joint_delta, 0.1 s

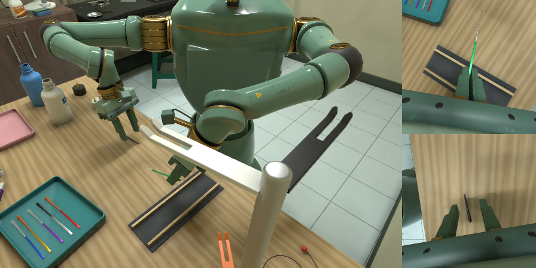R joints 122 88 -100 141 -114 90 -32, 413 -295 44, 13 22 -97, 85 -52 0, 38. L joints 120 1 -101 67 133 -65 141, 609 -136 79, 4 -50 -86, -89 38 -26, 3. Torso joints 125. Camera 984 -57 534, -76 -3 -65, -4 100 0

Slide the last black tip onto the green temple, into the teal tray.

R496503497502497496503500 L500500500500500500500497
